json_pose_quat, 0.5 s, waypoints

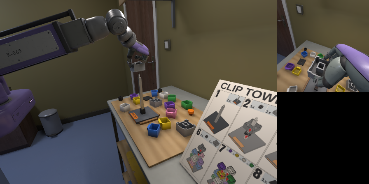R 663 -9 299, -2 47 -88, 100 4 0, 29, tips 15 11 122, 15 79 123, 7 32 70, -8 28 65, -17 31 57. Base. Camera 423 -634 395, 32 88 -34, 92 -37 -10
{"arm": {"position": [0.663, -0.009, 0.299], "rotation": [0.175, -0.672, -0.700, -0.168], "gripper": 0.029, "thumb": [0.015, 0.011, 0.122], "index": [0.015, 0.079, 0.123], "middle": [0.007, 0.032, 0.070], "ring": [-0.008, 0.028, 0.065], "little": [-0.017, 0.031, 0.057]}, "base": [0.000, 0.000, 0.000]}

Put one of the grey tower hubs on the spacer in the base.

{"arm": {"position": [0.667, -0.013, 0.156], "rotation": [0.178, -0.679, -0.692, -0.167], "gripper": 0.014, "thumb": [0.016, 0.027, 0.120], "index": [0.017, 0.064, 0.122], "ring": [-0.008, 0.028, 0.063], "little": [-0.017, 0.031, 0.058]}}
